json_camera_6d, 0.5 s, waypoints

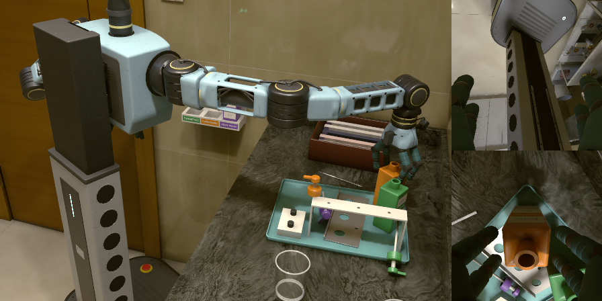R 434 50 1308, -1 86 51, 51 44 -74, 61, tips 19 -39 131, 19 39 131, -19 39 131, -19 -38 131. L -363 -55 1773, -4 100 -7, 96 2 -26, 112, tips 19 66 131, 19 -66 131, -19 -66 131, -19 66 131. Base. Camera 1644, 1 -86 -51
{"right": {"position": [0.434, 0.050, 1.308], "rotation": [0.861, -0.251, 0.443, 0.509, 0.440, -0.740], "gripper": 0.061, "thumb": [0.019, -0.039, 0.131], "index": [0.019, 0.039, 0.131], "middle": [-0.019, 0.039, 0.131], "ring": [-0.019, -0.038, 0.131]}, "left": {"position": [-0.363, -0.055, 1.773], "rotation": [0.261, 0.078, 0.962, 0.964, 0.023, -0.263], "gripper": 0.112, "thumb": [0.019, 0.066, 0.131], "index": [0.019, -0.066, 0.131], "middle": [-0.019, -0.066, 0.131], "ring": [-0.019, 0.066, 0.131]}, "base": [0.000, 0.000, 0.000]}

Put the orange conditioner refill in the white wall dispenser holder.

{"right": {"position": [0.432, 0.049, 1.309], "rotation": [0.861, -0.252, 0.442, 0.509, 0.440, -0.740], "gripper": 0.055, "thumb": [0.019, -0.034, 0.131], "index": [0.019, 0.034, 0.131], "middle": [-0.019, 0.034, 0.131], "ring": [-0.019, -0.033, 0.131]}, "left": {"position": [-0.363, -0.055, 1.773], "rotation": [0.262, 0.078, 0.962, 0.964, 0.022, -0.264], "gripper": 0.112, "thumb": [0.019, 0.066, 0.131], "index": [0.019, -0.066, 0.131], "middle": [-0.019, -0.066, 0.131], "ring": [-0.019, 0.066, 0.131]}, "base": [0.000, 0.000, 0.000]}
